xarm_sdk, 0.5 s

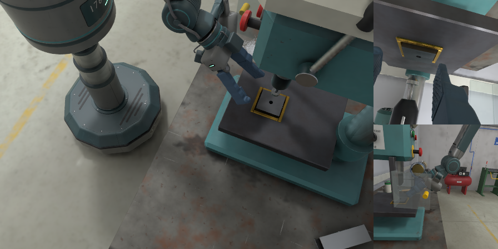R 712 -118 1002, 77 5 -64, 0 100 7, 70. Camera 744 -581 1672, -19 37 -91, 92 40 -2
arm.set_servo_cartesian([712.0, -118.5, 1002.1, 173.4, 50.2, 174.8])
arm.set_gripper_position(661)

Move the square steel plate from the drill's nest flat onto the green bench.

arm.set_servo_cartesian([753.4, -116.5, 985.7, 173.2, 50.4, 174.7])
